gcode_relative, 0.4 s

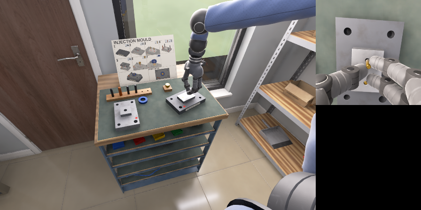R 717 -413 98, 0 0 -100, -97 -26 0, 0, tips 0 -12 176, 15 11 178, -15 8 177. Camera 134 -33 618, 69 -22 -69, -31 -95 0

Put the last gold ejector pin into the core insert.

G91 G1 X1.7 Y1.9 Z-12.6
